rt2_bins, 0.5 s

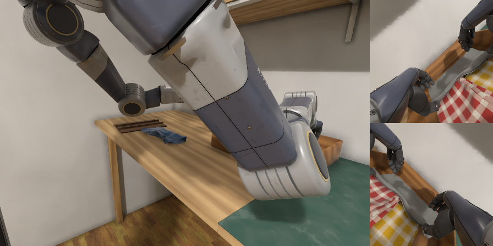R 720 -104 825, 31 7 -95, 92 22 31, 43, tips 15 18 124, 21 76 125, 4 76 125, -13 76 122, -28 78 109. L 718 84 827, 30 -8 -95, -92 23 -31, 43, tips 15 -18 124, 22 -75 125, 4 -76 125, -12 -76 121, -27 -78 109. Base. Camera 35 -390 1070, 56 78 -27, 81 -58 1

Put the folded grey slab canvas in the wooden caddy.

0 124 129 159 130 121 128 141 128 128 128 128 128 128 128 128 128 128 128 128 128 128 128 125 127 158 126 120 128 141 128 128 128 128 128 128 128 128 128 128 128 128 128 128 128 128 128 128
